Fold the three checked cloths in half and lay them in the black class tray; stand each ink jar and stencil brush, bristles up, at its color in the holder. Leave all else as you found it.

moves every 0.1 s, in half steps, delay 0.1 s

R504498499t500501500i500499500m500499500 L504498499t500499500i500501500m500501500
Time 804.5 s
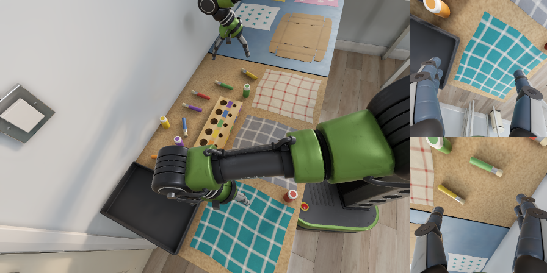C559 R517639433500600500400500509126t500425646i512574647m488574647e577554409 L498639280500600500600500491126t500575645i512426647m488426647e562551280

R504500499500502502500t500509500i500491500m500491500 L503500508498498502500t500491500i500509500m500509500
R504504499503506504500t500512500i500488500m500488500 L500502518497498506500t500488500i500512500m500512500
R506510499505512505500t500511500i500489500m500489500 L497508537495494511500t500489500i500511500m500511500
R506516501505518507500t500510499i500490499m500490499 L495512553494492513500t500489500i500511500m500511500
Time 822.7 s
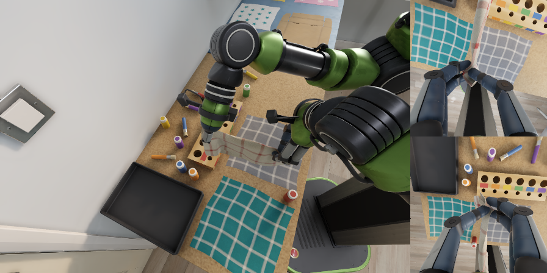C559 R491612316479598505527501596000t500511638i512521645m488520645e590581335 L536612305479598506527500596000t500490639i512479645m488479645e604581228

R426492464497510506500 L428492461499510504500
R422492458497510506500 L421492456499510504500
R417492457495510507500 L419492454499510506500
R417490455495510507500 L419492454499510506500
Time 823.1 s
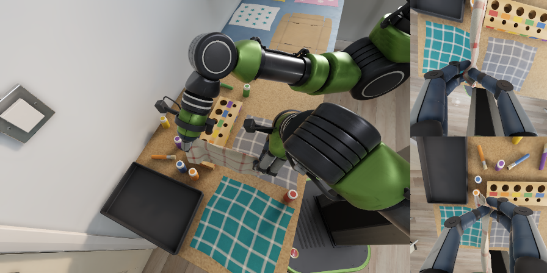C559 R477611309476597504532504595000t500511638i512521645m488520645e579580333 L523611298477597507533501595000t500490639i512479645m488479645e599581231

R417490457495508507500 L419492454499508506500
R417490457495508509500 L419492454499508506500
R417492457495508509500 L419494452499506504500
R419492456495506509500 L419494452499506504500
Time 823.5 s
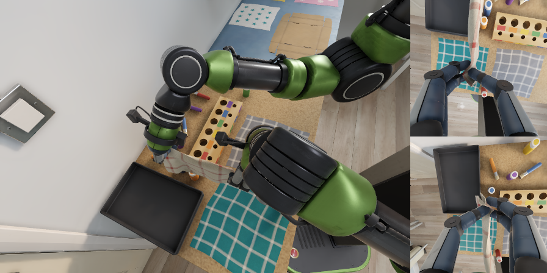C559 R464610303473596503537507593000t500511638i512521645m488520645e570578331 L510610291474596507537503593000t500490639i512479645m488479645e593580233

R419490454495506507500 L419492452497506506500
R419490456495506507500 L419492454
R419490454495504509500 L419492454499504506500
R419492456495504509500 L421494452499502506500
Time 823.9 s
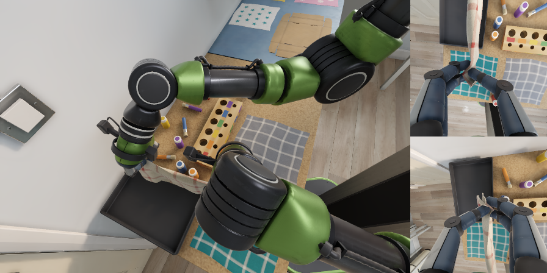C559 R448608294469595501540512591000t500511638i512521645m488520645e556572327 L494609282472596507540505592000t500490639i512479645m488479645e581577234

R419492456495504509500 L421494450499502506500
R419492454495504509500 L421494450499502506500
R421492454493502509500 L419494452499502506500
R421492454493502509500 L421494452499502506500
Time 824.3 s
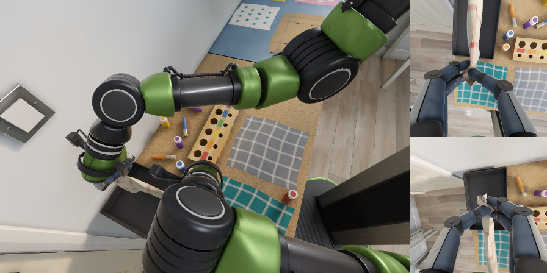C559 R433608286465594499541516590000t500511638i512521645m488520645e544565323 L479608274469595507541506591000t500490639i512479645m488479645e572574234

R423492456493502509500 L421494452497502506500
R428492457495502509500 L427494453497500506500
R434492460495500509500 L432494459499500506500
R443492467495500507500 L443494463499500506500
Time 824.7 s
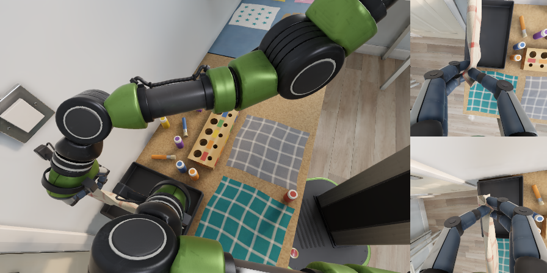C559 R420607278461592497541521589000t500511638i512521645m488520645e533555318 L466608266466594507542509590000t500490639i512479645m488479645e562569233

R454492472497500506500 L452494470
R467494480497500505500 L465496479499500504500
R478494487 L476496485
R489496493498500502500 L488496489
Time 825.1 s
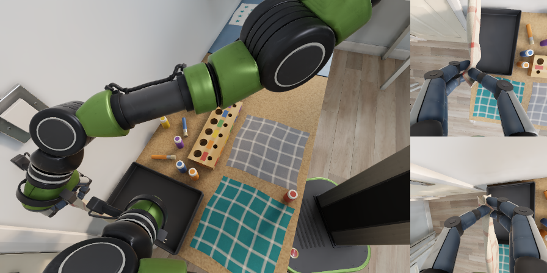C559 R413606274459591495541524588000t500511638i512521645m488520645e526547316 L458607261464593506542510590000t500490639i512479645m488479645e556566232

hold
hold
hold
hold
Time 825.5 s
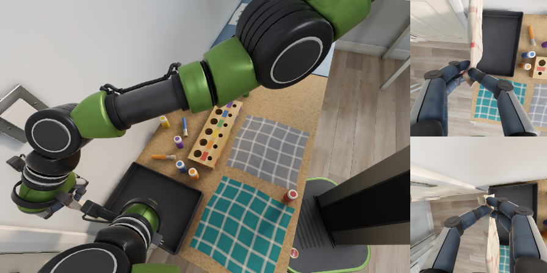C559 R412606274458591494540524588000t500511638i512521645m488520645e525546315 L457607261464593506542510590000t500490639i512479645m488479645e556566231

hold
L502498502
R502496502
hold
L504498501
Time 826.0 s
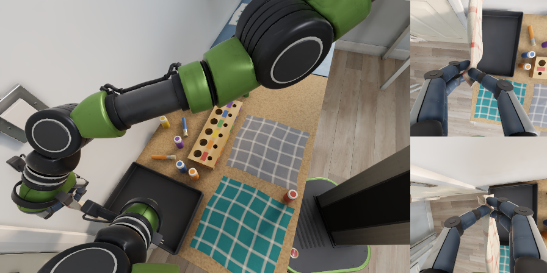C559 R412606274458591494540524588000t500511638i512521645m488520645e525546315 L457607261464593506542510590000t500490639i512479645m488479645e556566231

hold
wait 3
R504498501
R504506501e494500499 L502506500e496506501
R504522501e494516499 L502522500e496520501
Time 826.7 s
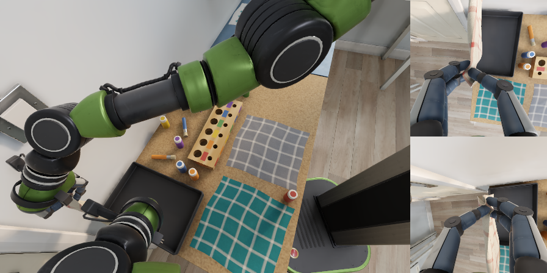C559 R412606274458591494540524588000t500511638i512521645m488520645e525546315 L458607261464593506542510590000t500490639i512479645m488479645e556566231

R504540501e494530499 L502540500e496538501
R502554500e492538497 L502554500e498548500
R502560500e492542497 L502560500e498552500
R502558500e492544497 L504560499e498552500
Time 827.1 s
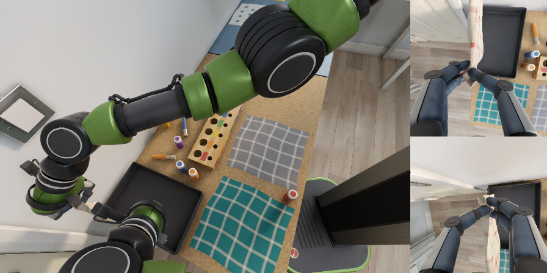C559 R412615274458591494540524588000t500511638i512521645m488520645e525553315 L457616261464593506541510590000t500490639i512479645m488479645e556574231

R504554499e494544499 L504556499e498552500
R504550501e494544499 L504552499e498550500
R504546501e494544499 L502548502e496548501
R504546501e494544499 L502546502e496548501
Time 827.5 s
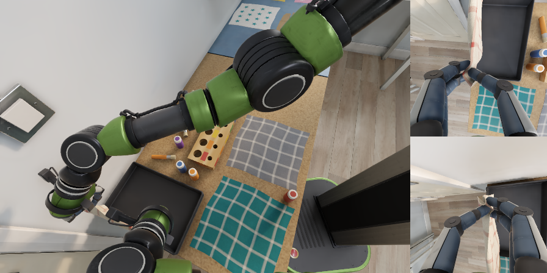C559 R412625274458591494540524588000t500511638i512521645m488520645e525562315 L458626261464593506542510590000t500490639i512479645m488479645e556583231

R502542502e496546499 L502542500e496548501
R504532499e498544498 L502532500e496544501
hold
R504502499
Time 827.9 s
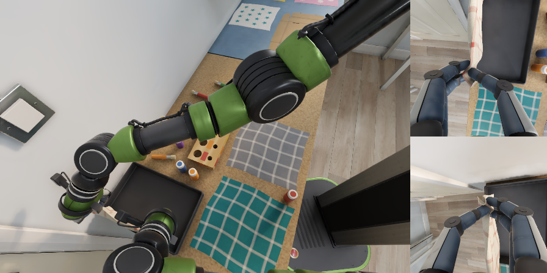C559 R412631274458591494540524588000t500511638i512521645m488520645e525571315 L457632261464593506541510590000t500490639i512479645m488479645e556591231

hold
hold
hold
hold
hold
